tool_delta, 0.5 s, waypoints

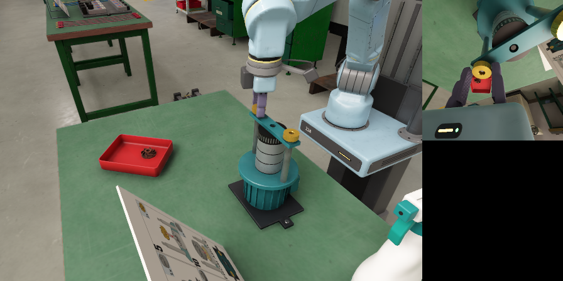R 99 305 535, 0 100 0, 7 0 -100, 35. Camera 1364, -1 58 81, 100 2 0

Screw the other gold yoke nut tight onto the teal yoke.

R515490500499500371500
